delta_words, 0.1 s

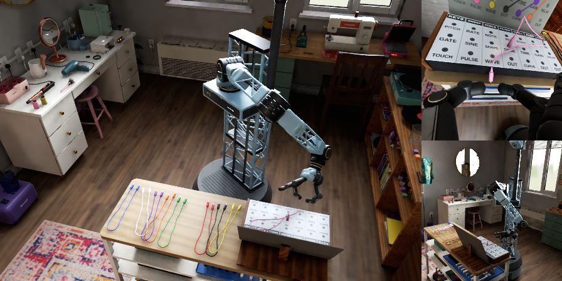R 478 1348 1151, -39 63 -68, -92 -22 33, 22, tips 0 -24 158, 30 125 156, 0 22 160, -30 125 156. Base. Camera 1410, 0 63 77, 100 0 0

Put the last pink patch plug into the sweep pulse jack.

R left 1 down 7 away 1 tipnear 3 ccw 4 tipleft 2 close 1i500499501m500500500r500499500 B500500500
